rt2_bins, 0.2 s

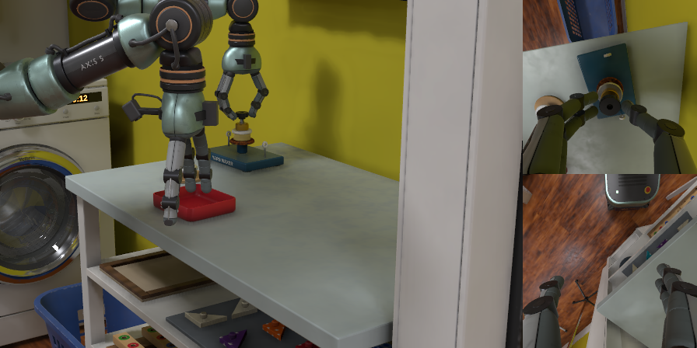R 518 -194 159, 0 0 -100, 0 100 0, 126, tips 0 -75 146, 12 74 147, -12 74 147. L 437 602 117, 0 0 -100, 85 52 0, 32, tips 0 25 145, 12 -24 146, -12 -24 147. Base. Camera 816 -1285 503, -17 95 -27, 98 17 0

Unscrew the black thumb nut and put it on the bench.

0 128 128 128 128 128 128 0 128 128 128 128 128 128 128 128 128 128 129 128 127 129 126 191 128 128 128 128 128 128 128 128 128 128 128 128
